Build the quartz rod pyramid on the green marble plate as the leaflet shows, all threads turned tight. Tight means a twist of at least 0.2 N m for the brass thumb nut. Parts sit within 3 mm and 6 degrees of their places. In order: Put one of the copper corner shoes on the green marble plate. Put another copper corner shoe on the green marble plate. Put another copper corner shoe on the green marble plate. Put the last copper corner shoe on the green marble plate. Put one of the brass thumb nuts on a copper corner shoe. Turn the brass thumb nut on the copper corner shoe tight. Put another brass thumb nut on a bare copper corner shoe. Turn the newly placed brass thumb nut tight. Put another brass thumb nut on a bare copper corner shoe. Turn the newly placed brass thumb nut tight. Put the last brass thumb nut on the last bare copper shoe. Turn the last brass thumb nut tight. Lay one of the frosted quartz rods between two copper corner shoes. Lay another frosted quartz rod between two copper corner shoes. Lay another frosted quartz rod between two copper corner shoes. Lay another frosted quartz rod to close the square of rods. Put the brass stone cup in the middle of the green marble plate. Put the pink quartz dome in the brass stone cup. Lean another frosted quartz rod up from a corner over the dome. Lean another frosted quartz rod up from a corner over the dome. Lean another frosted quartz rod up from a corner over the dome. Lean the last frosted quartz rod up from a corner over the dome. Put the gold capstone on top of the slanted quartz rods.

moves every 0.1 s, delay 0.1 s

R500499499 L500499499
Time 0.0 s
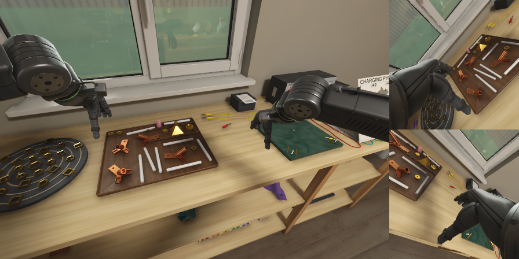C537 R553589355500600500486500599081t513490603i518589604m503590605r489590602l476588586e616549284 L441569343500600500514500401080t513510603i518411604m503410605r489410602l476412586e392527264 E492537

hold
Ri501500500r500491501l500498501
Rm501500500r500464495l502480506
Ri502500500m502500500r502446473l505455497
Rr502455456l506448474
Rl504465460
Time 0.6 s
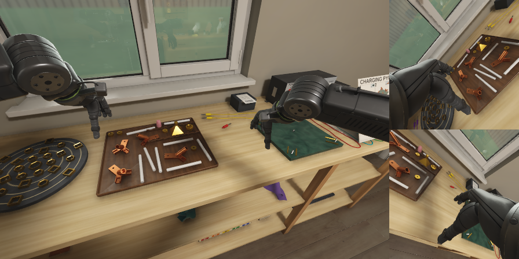C537 R554589355500600500486500599081t513490603i519589604m504590605r489556597l478568591e616549284 L441569343500600500514500401080t513510603i518411604m503410605r489410602l476412586e392527264 E492537

hold
Rl500499486
Rr500500498l501500498
R500497499r500501497l500500498 L500498499
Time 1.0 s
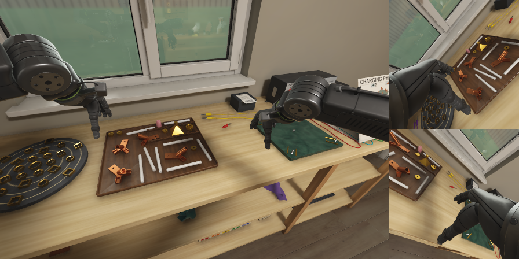C537 R554589355500600500486500599081t513489603i520589604m505590605r491533559l482532552e616549284 L441569343500600500514500401080t513510603i518411604m503410605r489410602l476412586e392527264 E492537

R500492499r500501497e499492501 L500492499e500493501
R500483499e499483501 L500483499e500484501
R499473499e499475501 L499473498e500475501
R499466498r500500499e499470501 L499466498e501470500
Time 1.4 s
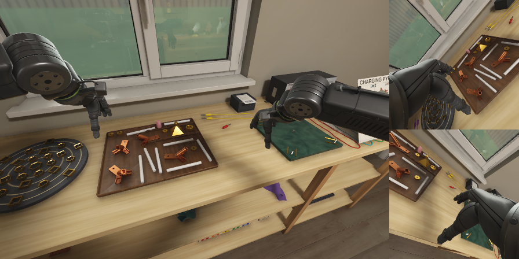C537 R554588355500600500486500599081t513489603i520589604m505590605r491534556l482532551e616549283 L441569343500600500513500401080t513510603i518411604m503410605r489410602l476412586e392527264 E492537

R499465498e499470501 L499465498e501470500
R500468499e499471501 L500469499e501471501
R500470499e499471501 L500470499e501472501
R500472499e499472501 L500472499e501473501
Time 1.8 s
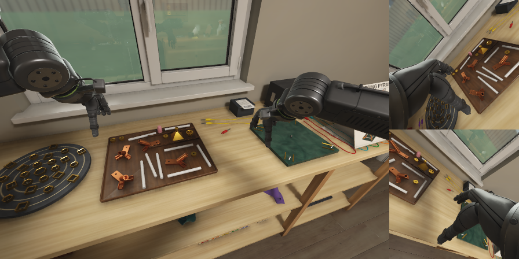C537 R553587355500600500486500599081t513489603i520589604m505590605r491534556l482532550e616549284 L441567343500600500514500401080t513510603i518411604m503410605r489410602l476412586e392527264 E492537

R500474499e499474501 L500473499e500474501
R500473499e499473501 L500472499e500473501
R500473499e499473501 L500473499e500473501
R500476499e500474501 L500476499e500474501
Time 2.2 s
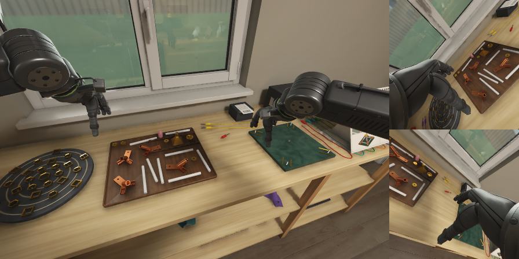C537 R553587355500600500486500599081t513489603i520589604m505590605r491534556l482532550e616549283 L441567343500600500514500401080t513510603i518411604m503410605r489410602l476412586e392527263 E492537

R500483499e500479501 L500484499e500480502
hold
hold
hold
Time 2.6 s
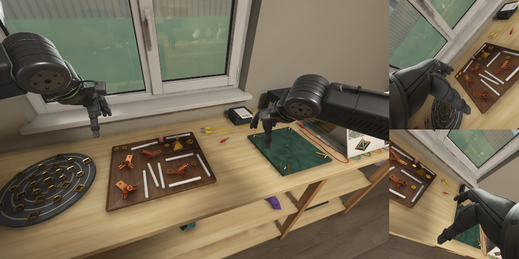C537 R554589355500600500486500599081t513489603i520589604m505590605r491534556l482532550e616549284 L441569343500600500514500401080t513510603i518411604m503410605r489410602l476412586e392527264 E492536

hold
R496498497500498500500t500501500i500497501m500499500 L496500496501501500500
R491498496500496500500t500506501i500491501m500493500 L491504494502502500500
R485502494500489500500t500511501i500486501m500488500 L484516492504505499500
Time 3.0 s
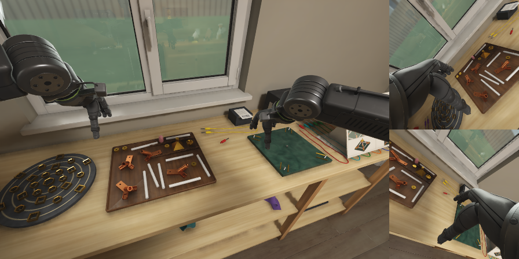C537 R553589355500600500486500599081t513490603i520588605m505589605r491534556l482532550e616549283 L441569343500600500513500401080t513510603i518411604m503410605r489410602l476412586e392527263 E492536

R479508493500482500500t500515501i500488500m500488500 L478530490506508498500
R475515491500474500500t500513500i500490500m500488500 L472546488509511497500
R471521490500468500500t500512500i500489500m500488500 L469557486511514497500e467544465
R470525490501465500500t500506500i500495500m500488500 L468565484512515498500
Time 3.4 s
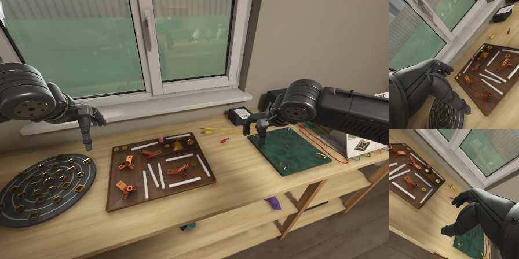C537 R546593352501600499462501593052t513507604i520571606m505573605r491534556l482532550e615550285 L433581340503600508503508400080t513510603i518411604m503410605r489410602l476412586e382538255 E492537

R470527490501464501500t500507500i500496500m500495500 L469568483513516498500
R470528490500463501500t500501500m500500499 L470569483513516499500
R471528490500463501500t500510499i500495499m500497499r500500499l501500499 L470569484513516499500
R471529491500463501500t500501500i500498500m500498500r500499500 L472565485512515500500
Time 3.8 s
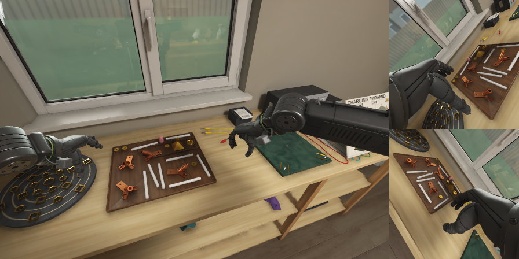C537 R538600350501600500433501575043t513512604i520567606m505567605r491534556l482532550e614553287 L425600337506598520488520403080t513510603i518411604m503410605r489410602l476412586e376550246 E492536

R471530491500463501500t500506500i500497500m500497500r500500499e483510520 L475558487511513500500
R471530491500463501500t500498500i500500501r500500501 L481548488509511500500
R472530491501462501500 L486538491507508500500
R472530491501462501500i500501500 L490527493505505500500
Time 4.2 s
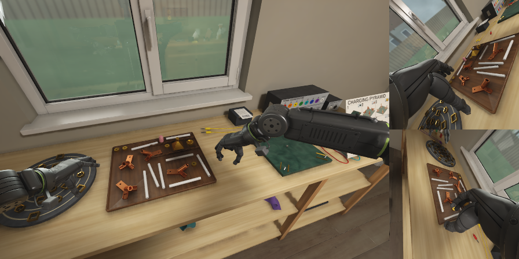C537 R529609347500600499410501543036t513516604i520564606m505564605r492534555l482532550e609556293 L417617334510595530475531408080t513510603i518411604m503410605r489410602l476412586e373559237 E492537

R472530490501462501500 L495518496
R472531490500463500500 L497510497
R473531490500463500500
R473531491500462500500e463522524
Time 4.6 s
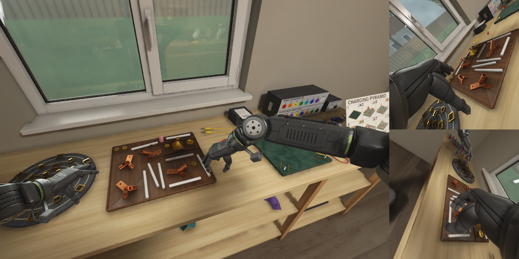C537 R520619345500600499400500504038t513514604i520565606m505564605r492534556l482532550e602562300 L415623332511594533472534410080t513510603i518411604m503410605r489410602l476412586e373562235 E492536

R473531491500462501500e460522523
R473531491500462501500
R473531490500463501500
R476529491501466501500
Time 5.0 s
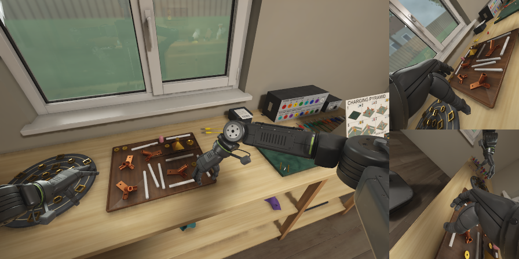C537 R511629342500600499407500464038t513514604i520565606m505564605r492534556l482532550e590569307 L415624332511594533472534410080t513510603i518411604m503410605r489410602l476412586e373563235 E492536

R478526492501469501500
R483523493501475500500
R486518494500481500500
R491515496500488500500
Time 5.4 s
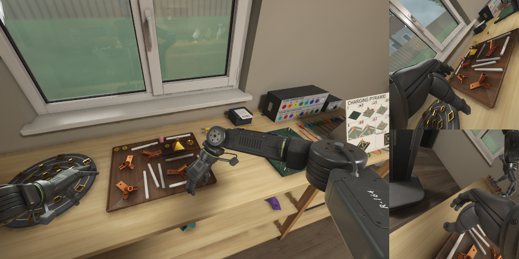C537 R504638340500600499425500434038t513514604i520565606m505564605r492534556l482532550e576577312 L415624332511594533472534410080t513510603i518411604m503410605r489410602l476412586e373563235 E492537

R494511497
R497507498
hold
hold
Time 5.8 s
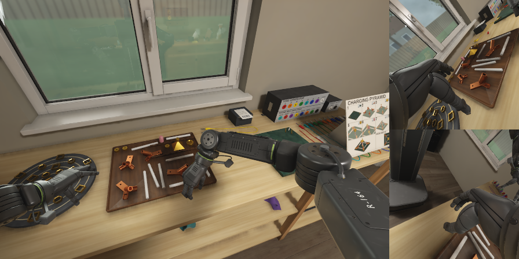C537 R502641339500600499428499430038t513514604i520565606m505564605r492534556l482532550e573579313 L415624332511594533472534410080t513510603i518411604m503410605r489410602l476412586e373563235 E492537

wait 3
R502499499 L502499499
L502498499
R502499498
hold
hold
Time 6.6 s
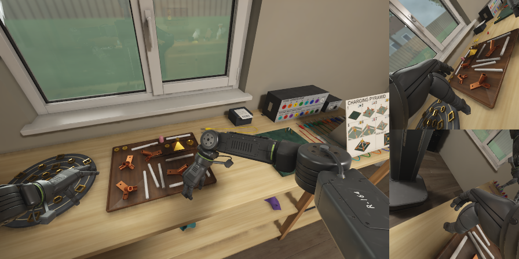C537 R503641339500600499428499430038t513514604i520565606m505564605r492534556l482532550e573579313 L415624332511594533472534410080t513510603i518411604m503410605r489410602l476412586e373563235 E492537

R501499499
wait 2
E492501
E468503
E435507
E407510
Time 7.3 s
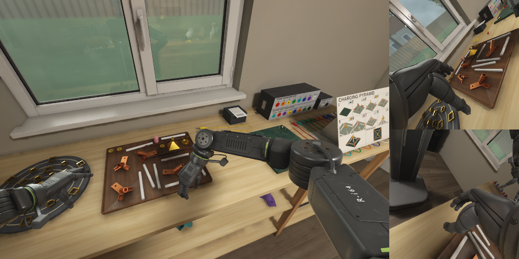C538 R496641339500600499433499426038t513514604i520565606m505564605r492534556l482532550e567579317 L409624327509594533478534409080t513510603i518411604m503410605r489410602l476412586e373562227 E489537

E394512
E403511
E431507
hold
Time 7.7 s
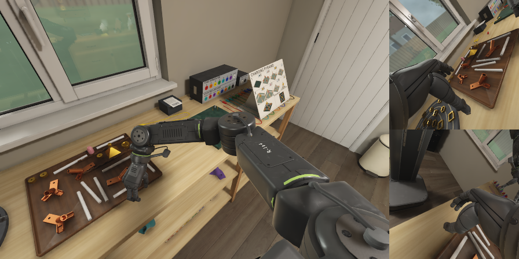C540 R452640327500600499468499405038t513514604i520565606m505564605r492534556l482532550e526578336 L378623281495594534516534408080t513510603i518411604m503410605r489410602l476412586e385561175 E465539

hold
hold
hold
hold
hold
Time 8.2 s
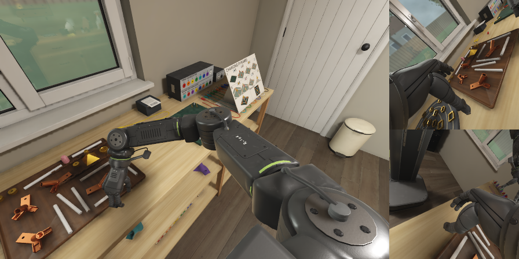C541 R443640323500600499477499403038t513514604i520565606m505564605r492534556l482532550e517578338 L374623270492594533524534409080t513510603i518411604m503410605r489410602l476412586e390561165 E460540

hold
B503504502
B508513506
B516524512
B523535518
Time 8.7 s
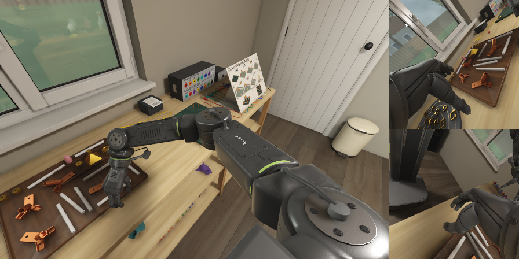C541 R442640323499600499477499403038t513514604i520565606m505564605r492534556l482532550e514578337 L372622270491594533524534409080t513510603i518411604m503410605r489410602l476412586e387561165 E460540

B529545522
B532551525
L500500498500500500500 B534554527
B534554527
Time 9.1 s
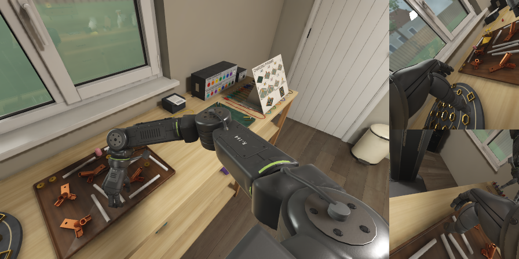C541 R443640323500600499477499403038t513514604i520565606m505564605r492534556l482532550e521578337 L373623270492594533524534409080t513510603i518411604m503410605r489410602l476412586e393561167 E460540

B533552526
B529546523
B524538519
B518528514
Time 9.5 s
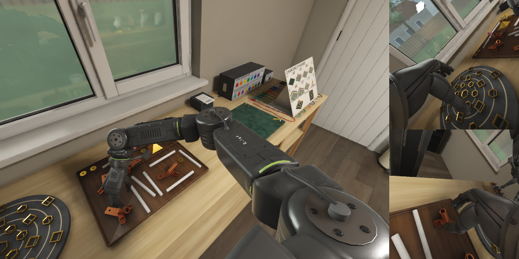C541 R444640323501600499477500403038t513514604i520565606m505564605r492534556l482532550e522577338 L374623270492594533524534409080t513510603i518411604m503410605r489410602l476412586e393561166 E460540

B511517508
hold
hold
hold
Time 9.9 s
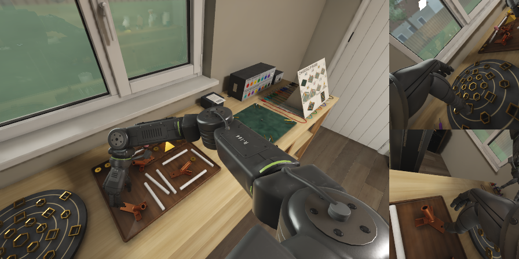C541 R444640323500600499477499403038t513514604i520565606m505564605r492534556l482532550e518577338 L374622270492594533524534409080t513510603i518411604m503410605r489410602l476412586e391561165 E460540

hold
L498501499
hold
hold
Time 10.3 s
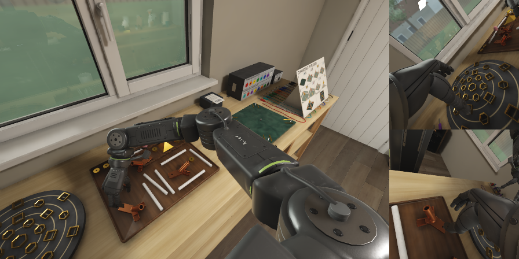C541 R443640323500600499477499403038t513514604i520565606m505564605r492534556l482532550e517578338 L374623270492594533524534409080t513510603i518411604m503410605r489410602l476412586e390561165 E460540

hold
hold
hold
hold
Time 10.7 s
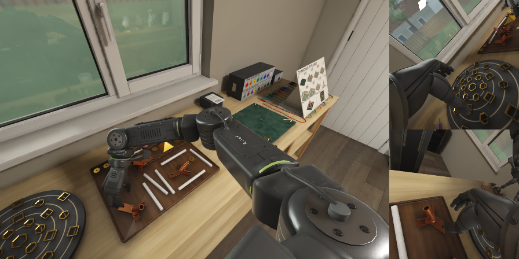C541 R443640323500600499477499403038t513514604i520565606m505564605r492534556l482532550e517578338 L374623270492594533524534409080t513510603i518411604m503410605r489410602l476412586e390561165 E460540

R501504500
R501509500
R502517500
R502523500
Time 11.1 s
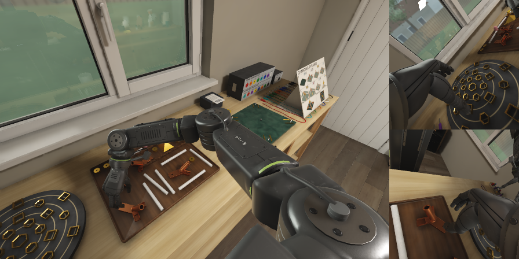C541 R443642323500600499476499403038t513514604i520565606m505564605r492534556l482532550e516579337 L374623270492594533524534409080t513510603i518411604m503410605r489410602l476412586e390561165 E460540

R502525499501499500500
R501522499
R501516499
R501511499
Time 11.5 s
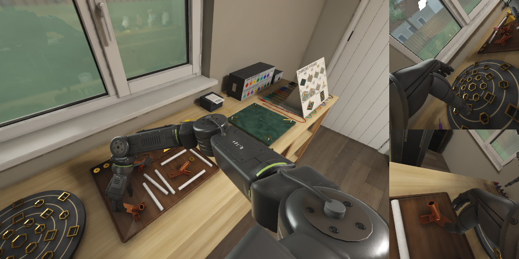C541 R443649323500600500477500403038t513514604i520565606m505564605r492534556l482532550e516582336 L374623270492594533524534409080t513510603i518411604m503410605r489410602l476412586e390561165 E460540

hold
R502503500
hold
hold
